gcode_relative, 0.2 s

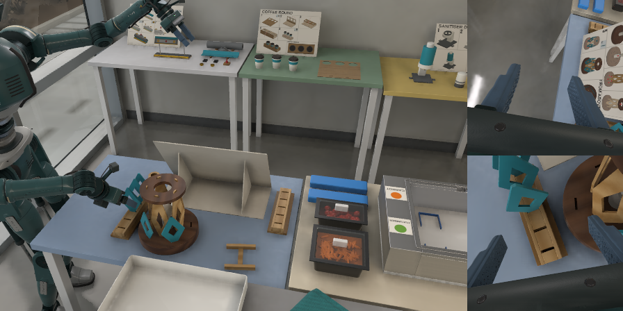R 484 -306 153, 27 55 -80, 90 -44 0, 98. L 710 251 513, 62 -17 -77, -26 -97 1, 58. Base. Camera 852 -1398 1055, 1 83 -56, 100 -3 -2

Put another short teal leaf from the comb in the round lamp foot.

T1 G91 G1 X-4.2 Y22.3 Z2.7 A-0.3 B0.2 C5.7 S97.7
